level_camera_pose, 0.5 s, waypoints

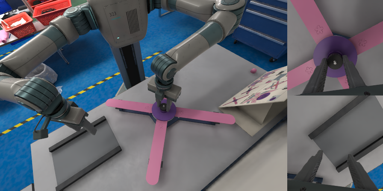R -303 503 197, 0 100 0, -98 0 22, 64. L 30 574 327, 0 100 0, 84 0 -55, 39. Base. Camera 680, -10 82 57, 99 12 0
R424626299500600500402500522064 L507643332500600500584500445039 B500500500

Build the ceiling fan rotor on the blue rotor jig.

L508644332500600500580500440052
